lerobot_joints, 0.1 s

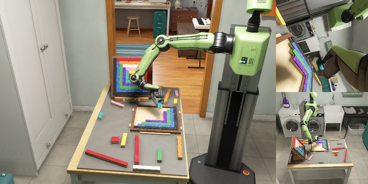R joints -54 85 68 87 -2, 276 -461 124, 57 46 -68, -22 89 40, 8, tips 15 31 124, 15 61 126, 7 45 63, -10 43 56. Torso joints 774. Base. Camera 1642 -140 946, -84 -28 -47, -32 95 0
{"j1.pos": -54.1, "j2.pos": 84.9, "j3.pos": 67.6, "j4.pos": 86.7, "j5.pos": -1.8, "grip.pos": 8, "thumb_x.pos": 15.4, "thumb_y.pos": 30.5, "thumb_z.pos": 124.2, "index_x.pos": 15.3, "index_y.pos": 61.5, "index_z.pos": 126.0, "middle_x.pos": 6.9, "middle_y.pos": 44.9, "middle_z.pos": 62.6, "ring_x.pos": -10.3, "ring_y.pos": 42.6, "ring_z.pos": 55.7, "t1.pos": 774.1, "forward.pos": 0.0, "left.pos": 0.0, "turn_left.pos": 0.0}

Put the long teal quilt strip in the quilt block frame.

{"j1.pos": -53.8, "j2.pos": 85.1, "j3.pos": 67.0, "j4.pos": 87.6, "j5.pos": -1.3, "grip.pos": 0, "thumb_x.pos": 17.2, "thumb_y.pos": 48.7, "thumb_z.pos": 118.5, "index_x.pos": 18.1, "index_y.pos": 43.2, "index_z.pos": 119.6, "middle_x.pos": 6.9, "middle_y.pos": 45.0, "middle_z.pos": 62.6, "ring_x.pos": -10.2, "ring_y.pos": 42.2, "ring_z.pos": 55.9, "t1.pos": 746.0, "forward.pos": 0.0, "left.pos": 0.0, "turn_left.pos": 0.0}
